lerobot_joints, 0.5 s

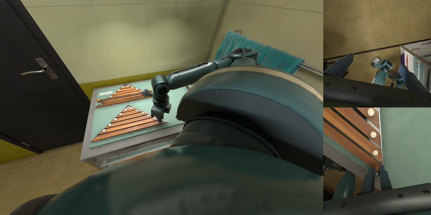R joints 41 83 -61 136 72 -80 -146, 287 -312 51, 0 0 -100, 31 -95 0, 14. L joints 98 97 -78 121 -81 107 -123, 302 435 238, 1 0 -100, 52 -85 0, 110. Torso joints 265. Base. Head -51 48. Camera 78 -61 503, 42 -52 -75, -78 -63 0
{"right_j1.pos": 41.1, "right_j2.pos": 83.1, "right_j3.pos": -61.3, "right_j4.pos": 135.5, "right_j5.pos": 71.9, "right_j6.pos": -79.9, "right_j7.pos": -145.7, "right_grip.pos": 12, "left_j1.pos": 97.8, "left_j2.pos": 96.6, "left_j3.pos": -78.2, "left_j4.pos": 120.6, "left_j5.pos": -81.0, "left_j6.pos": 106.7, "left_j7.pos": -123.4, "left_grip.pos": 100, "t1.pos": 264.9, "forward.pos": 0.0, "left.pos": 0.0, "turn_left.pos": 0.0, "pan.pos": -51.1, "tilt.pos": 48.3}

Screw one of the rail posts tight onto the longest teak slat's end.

{"right_j1.pos": 43.6, "right_j2.pos": 83.0, "right_j3.pos": -64.5, "right_j4.pos": 135.4, "right_j5.pos": 71.3, "right_j6.pos": -79.2, "right_j7.pos": -101.3, "right_grip.pos": 0, "left_j1.pos": 97.7, "left_j2.pos": 96.6, "left_j3.pos": -78.4, "left_j4.pos": 120.7, "left_j5.pos": -81.1, "left_j6.pos": 106.5, "left_j7.pos": -123.4, "left_grip.pos": 100, "t1.pos": 266.0, "forward.pos": 0.3, "left.pos": 0.1, "turn_left.pos": 0.0, "pan.pos": -51.0, "tilt.pos": 48.3}
